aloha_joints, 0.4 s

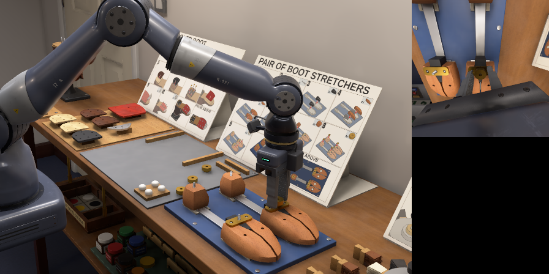R joints 44 57 53 -1 70 -148, 487 -419 65, 0 -2 -100, 97 24 0, 33. Torso joints 456. Base. Camera -248 -1079 577, 59 72 -36, 78 -63 2
[0.772, 0.994, 0.918, -0.011, 1.218, -2.578, 0.30, 0.456, 0.000, 0.000, 0.000]

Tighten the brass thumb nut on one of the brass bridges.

[0.773, 0.995, 0.918, -0.011, 1.218, -2.595, 0.00, 0.456, 0.000, 0.000, 0.000]
